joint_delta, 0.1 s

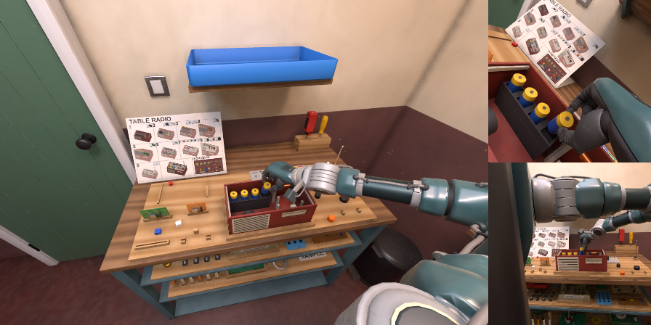R joints 87 100 -108 122 41 -19 46, 469 -351 147, 34 10 -93, 92 14 35, 11, tips 15 29 124, 15 64 125, 7 45 63, -10 43 56, -22 42 51. Torso joints 718. Base. Head -31 40. Camera 125 -49 629, 66 -39 -64, -51 -86 0

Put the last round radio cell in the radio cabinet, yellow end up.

R501500498501496499504489t501512497i502490497m500500500r500499500l500500500 B500500500
